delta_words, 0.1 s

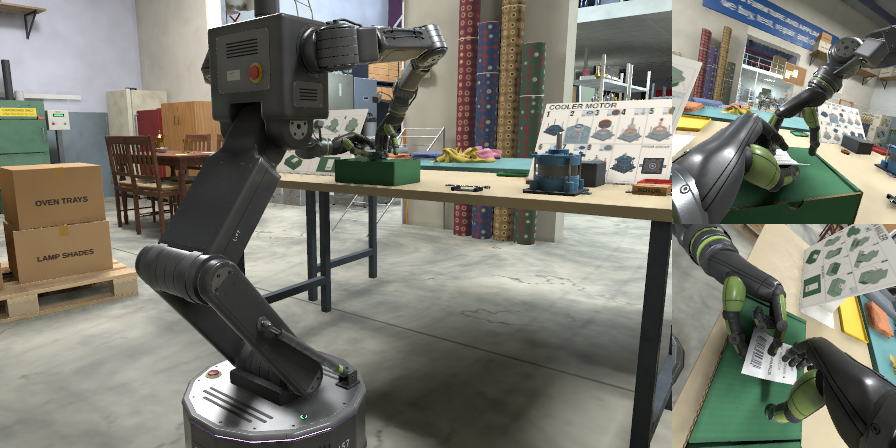R 178 86 1806, 10 98 -15, -51 18 84, 70, tips 15 5 124, 20 90 125, 4 89 125, -12 90 121, -28 92 108. L 116 74 1791, 88 41 -24, -43 51 -74, 16, tips 18 -24 125, 15 -65 125, 7 -44 74, -10 -40 66, -22 -40 59. Base. Camera 968, 0 18 98, 100 1 0

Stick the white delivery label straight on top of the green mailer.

R down 9 near 2 tipnear 1 tipright 1 open 6t500500500i500507500m500507502r500500500l500500500 L left 4 near 4 tipaway 0 close 4t499497500i500501500m500500500r500500499l501501501 B500500500
